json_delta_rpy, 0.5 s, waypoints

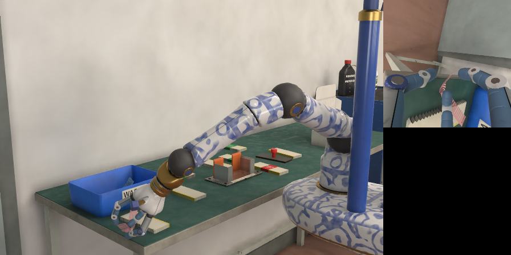R 371 638 855, 55 34 -76, 83 -26 48, 40, tips 0 -28 147, 25 14 146, -24 14 147. Base. Camera -591 1356 1387, 68 -70 -21, -71 -70 -1

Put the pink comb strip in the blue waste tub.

{"arm": {"position": {"x": 0.0, "y": 0.2, "z": 0.4}, "grip": 0.18, "thumb": {"thumb_x": 0.0, "thumb_y": 9.5, "thumb_z": 0.0}, "index": {"index_x": -5.6, "index_y": -3.6, "index_z": 0.0}, "middle": {"middle_x": 7.4, "middle_y": -4.3, "middle_z": 0.0}}, "base": {"forward": 0.0, "left": -0.1, "turn_left": 0.0}}
